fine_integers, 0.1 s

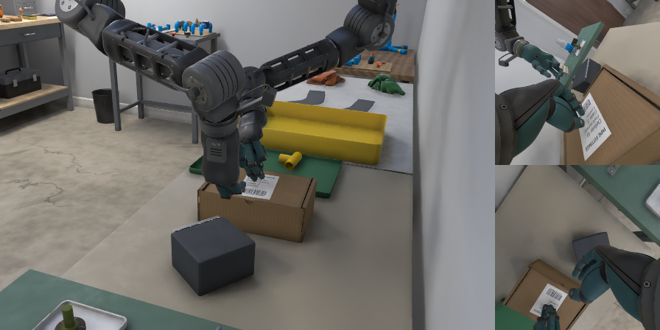R 317 -139 980, -74 37 -56, 50 -26 -83, 24, tips 15 27 124, 23 67 125, 6 66 125, -10 40 66. L 176 -71 912, 35 31 -88, -86 49 -17, 3, tips 15 -38 125, 24 -56 125, 6 -56 125, -10 -40 66. Base. Camera 1060 -271 1330, -90 18 -40, 18 98 4
31734,-13889,97978,-19122,-11667,6194,2417,1480,2734,12427,2336,6658,12542,622,6644,12493,-1020,3986,6600,17575,-7103,91154,-13808,22720,1142,348,1459,-3752,12464,2365,-5625,12547,590,-5575,12538,-1002,-4040,6626,0,0,0

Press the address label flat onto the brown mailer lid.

31778,-13931,97989,-19128,-11670,6192,2395,1480,2729,12396,2336,6715,12547,621,6661,12547,-1020,3986,6610,19531,-8087,91297,-13815,22705,1130,369,1493,-3712,12461,2393,-5692,12614,589,-5593,12547,-1000,-4041,6636,9,-8,-1
